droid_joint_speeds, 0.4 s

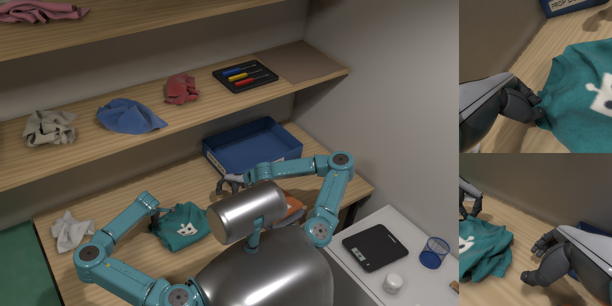R joints 129 62 -123 123 66 -34 75, 528 -171 83, 0 44 -90, 99 13 6, 44, tips 15 17 124, 21 76 125, 4 76 125. L joints 103 37 -93 101 68 -65 52, 578 110 39, -11 -1 -99, -94 32 10, 0, tips 16 -38 125, 21 -52 126, 6 -48 125. Torso joints 199. Base. Camera -443 471 1311, 63 -43 -65, -53 -85 4

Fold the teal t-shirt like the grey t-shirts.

[0.00, 0.00, 0.00, 0.00, 0.00, 0.00, 0.00, 0.54, 0.000, 0.000, 0.000, 0.000, 0.000, 0.000, 0.000, 0.000, 0.000, -0.03, 0.00, -0.01, 0.00, -0.03, 0.02, 0.01, 1.00, 0.000, 0.000, 0.000, 0.000, 0.000, 0.000, 0.000, 0.000, 0.000, 0.000, 0.000, 0.000, 0.000]
